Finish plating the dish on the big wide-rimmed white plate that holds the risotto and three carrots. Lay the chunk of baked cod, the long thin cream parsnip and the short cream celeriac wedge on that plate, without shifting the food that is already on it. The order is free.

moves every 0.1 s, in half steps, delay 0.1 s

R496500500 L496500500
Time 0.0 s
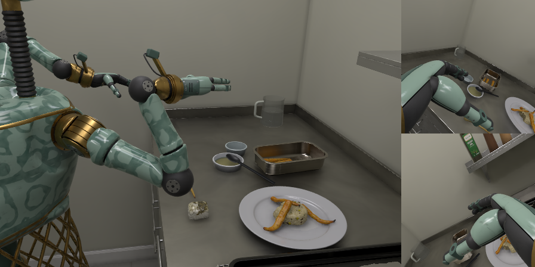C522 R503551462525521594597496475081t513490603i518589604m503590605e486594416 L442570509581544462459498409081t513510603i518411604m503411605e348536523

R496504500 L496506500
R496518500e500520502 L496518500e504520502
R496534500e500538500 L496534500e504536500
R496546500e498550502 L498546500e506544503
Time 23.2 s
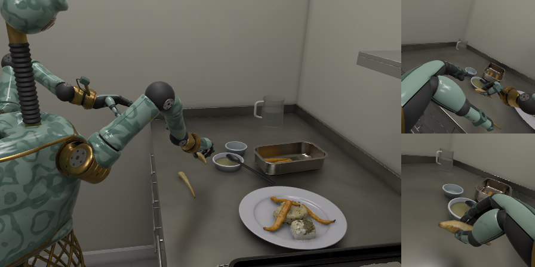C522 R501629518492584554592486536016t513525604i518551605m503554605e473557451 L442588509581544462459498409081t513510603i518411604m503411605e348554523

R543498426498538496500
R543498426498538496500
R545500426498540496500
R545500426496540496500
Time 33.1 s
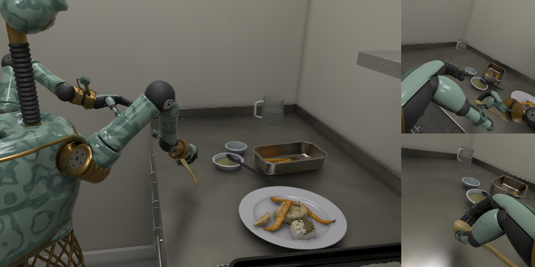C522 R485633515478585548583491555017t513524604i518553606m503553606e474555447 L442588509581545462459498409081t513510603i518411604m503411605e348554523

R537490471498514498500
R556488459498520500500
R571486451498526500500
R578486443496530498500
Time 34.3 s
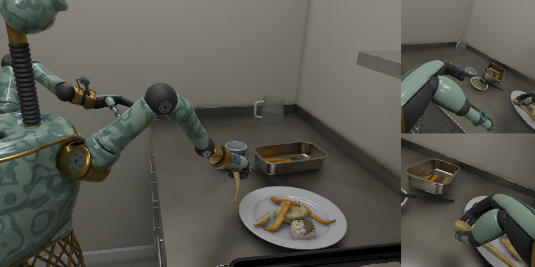C522 R530629484506588547599491505016t512524604i518552605m503553606e476554436 L442588509581545462459498409081t513510603i518411604m503411605e348554523

R556530461498518498500
R537536471498510498500
R522538482
R509530491
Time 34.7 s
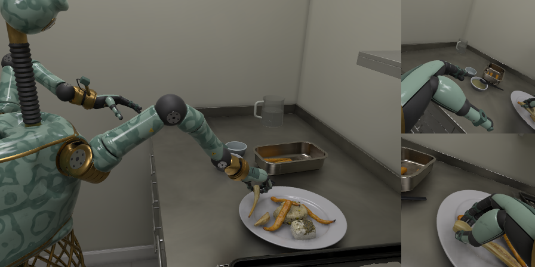C522 R544636476513589545599490491016t512524604i518552605m503553606e482561436 L442588509581545462459498409081t513510603i518411604m503411605e348554523

R501520494t501506499i500497500
R496510498t500502500i500499500m500499500
Rt500499500i500501500m500501500
Rt500498500i500502500m500502500
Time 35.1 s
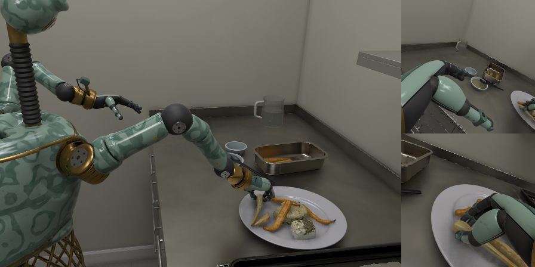C522 R545641474513589544599490491017t512524605i518553606m503553606e484566435 L442588509581545462459498409081t513510603i518411604m503411605e348554523

Rt500497500i500504500m500504500
Rt500496500i500505500m500505500
Rt500495500i500507500m500508500
Rm500506499
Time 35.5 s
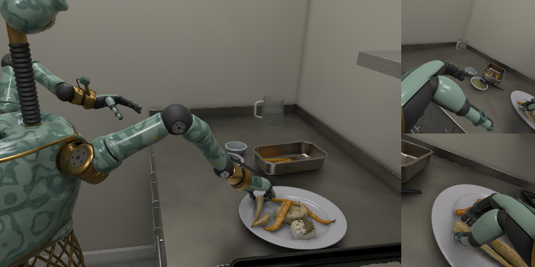C522 R545641474513589544599490491023t512521605i518556605m503557606e484566435 L442588509581545462459498409081t513510603i518411604m503411605e348554523

hold
hold
Rt501499500
hold
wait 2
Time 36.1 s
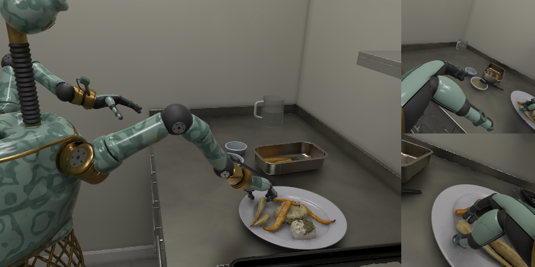C522 R545641474513589544599490491033t513517605i518561606m503562605e484566435 L442588509581545462459498409081t513510603i518411604m503411605e348554523

hold
hold
R494498499
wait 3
R496480500m500499500
R494458497t500496500i500504500m500503500
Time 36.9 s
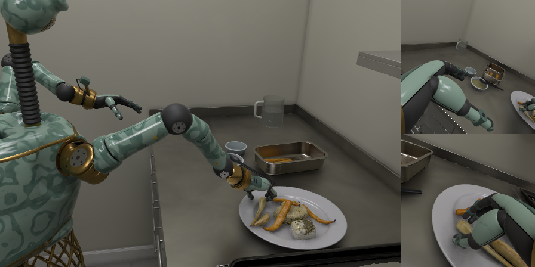C522 R545641474513589544599490491033t513517605i518561606m503562605e484565435 L442588509581545462459498409081t513510603i518411604m503411605e348554523

R484436494t500488500i500513500m500512500
R475418491t500480500i500521500m500519501
R459410484t500477499i500524499m500522501
R444414476t500482498m500518499
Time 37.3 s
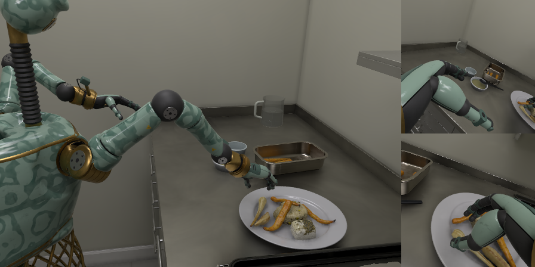C522 R543628474513589544599490491053t513507605i518573606m503572606e477556435 L442588509581545462459498409081t513510603i518411604m503411605e348554523

R436430474m500510499
R436448474
R450470479
R467484487
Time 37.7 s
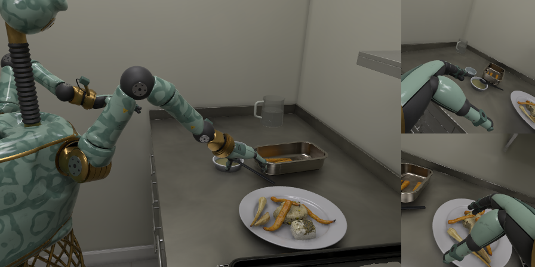C522 R530612468514588545599489491081t513490603i518589604m503589605e462543430 L442588509581544462459498409081t513510603i518411604m503411605e348554523

R475490491e475488514
R482494494e482492520
hold
hold
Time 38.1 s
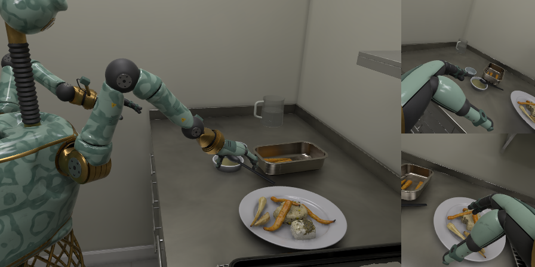C522 R525610466513589544599489491081t513489603i518589604m503589605e456540431 L442588509581545462459498409081t513510603i518411604m503411605e348554523

hold
hold
hold
hold
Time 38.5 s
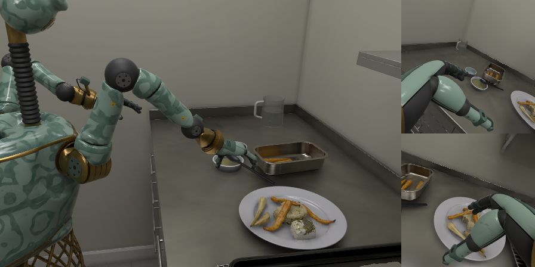C522 R524610466513589544599490491081t513489603i518589604m503589605e456540430 L442588509581545462459498409081t513510603i518411604m503411605e348554523

hold
hold
hold
hold
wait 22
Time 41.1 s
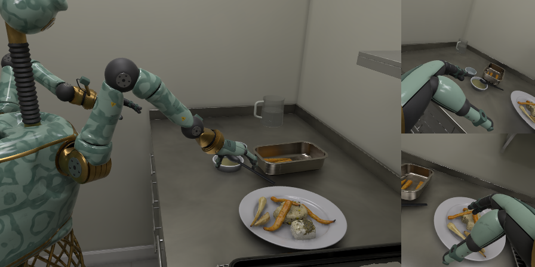C522 R524610466513589544599490491081t513489603i518589604m503589605e456540431 L442588509581545462459498409081t513510603i518411604m503411605e348554523

hold
hold
hold
hold
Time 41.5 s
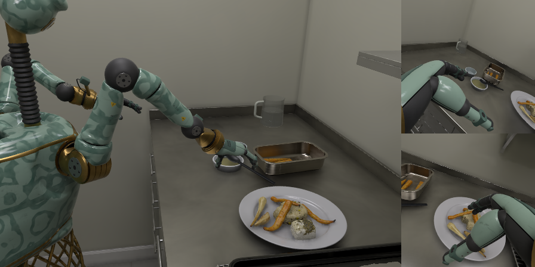C522 R524610466513589544599490491081t513489603i518589604m503589605e456540431 L442588509581545462459498409081t513510603i518411604m503411605e348554523

hold
hold
hold
hold
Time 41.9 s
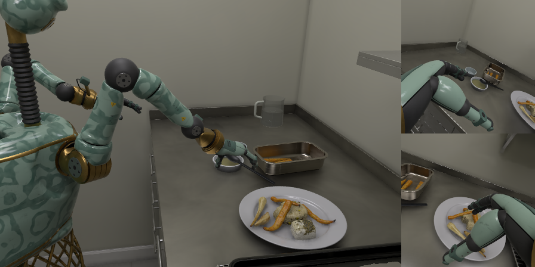C522 R524610466513589544599490491081t513489603i518589604m503589605e456540431 L442588509581545462459498409081t513510603i518411604m503411605e348554523

done
